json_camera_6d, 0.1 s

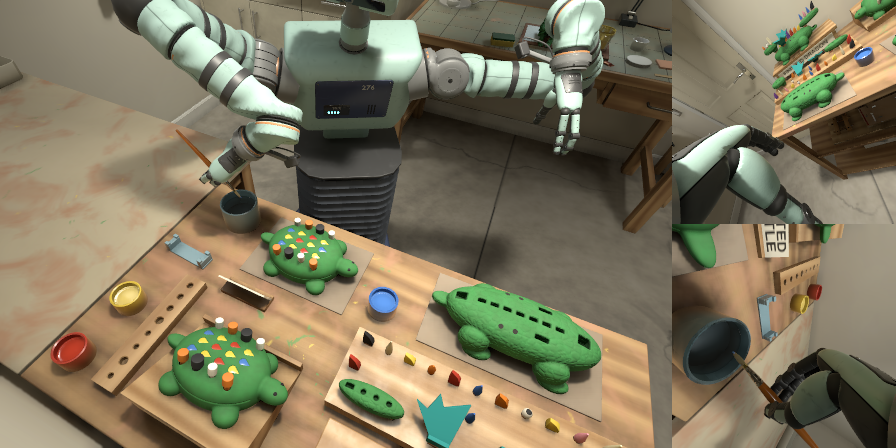R -245 -106 763, -52 -6 85, -64 69 -34, 8, tips 13 27 105, 20 47 105, 6 48 105. L 419 -177 739, -2 67 75, -7 -74 66, 81, tips 13 10 103, 18 -89 104, 3 -90 105. Base. Camera 632, 2 -67 -74
{"right": {"position": [-0.245, -0.106, 0.763], "rotation": [0.567, 0.724, 0.392, -0.640, 0.687, -0.344], "gripper": 0.008, "thumb": [0.013, 0.027, 0.105], "index": [0.020, 0.047, 0.105], "middle": [0.006, 0.048, 0.105]}, "left": {"position": [0.419, -0.177, 0.739], "rotation": [-0.997, 0.044, -0.061, -0.073, -0.744, 0.664], "gripper": 0.081, "thumb": [0.013, 0.010, 0.103], "index": [0.018, -0.089, 0.104], "middle": [0.003, -0.090, 0.105]}, "base": [0.000, 0.000, 0.000]}

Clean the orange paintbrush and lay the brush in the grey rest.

{"right": {"position": [-0.245, -0.103, 0.767], "rotation": [0.567, 0.724, 0.392, -0.640, 0.687, -0.344], "gripper": 0.000, "thumb": [0.014, 0.031, 0.105], "index": [0.020, 0.045, 0.105], "middle": [0.005, 0.047, 0.105]}, "left": {"position": [0.419, -0.178, 0.740], "rotation": [-0.997, 0.044, -0.060, -0.073, -0.745, 0.663], "gripper": 0.081, "thumb": [0.013, 0.010, 0.103], "index": [0.018, -0.089, 0.104], "middle": [0.003, -0.090, 0.105]}, "base": [0.000, 0.000, 0.000]}
